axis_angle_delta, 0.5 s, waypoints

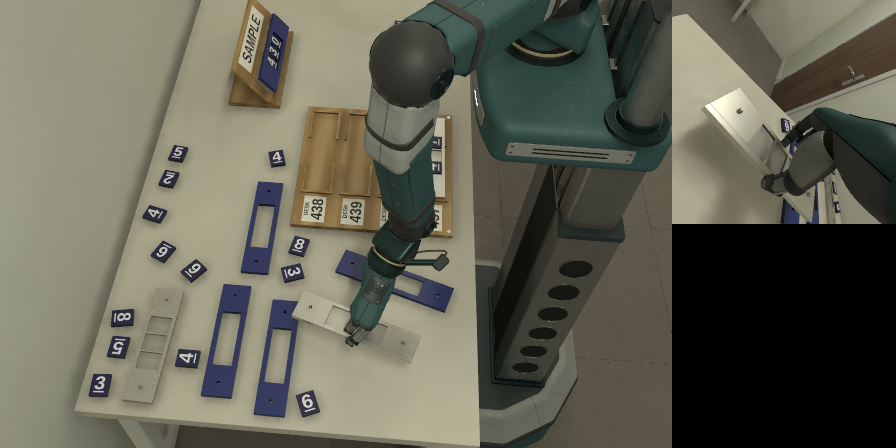R 312 323 851, 27 -8 -96, 30 95 0, 32, tips 15 13 124, 16 76 125, 6 44 65. Base. Camera 294 917 1989, 5 -58 -81, -100 -10 0

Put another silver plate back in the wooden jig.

position: 4.5 -15.4 0.0; rotation: -0.03 -0.05 -1.00 20.8; gripper: 1.8; thumb: 0.1 1.7 -0.2; index: 0.1 -1.6 -0.3; middle: 0.0 0.0 -0.2
base: 0.0 0.0 0.0
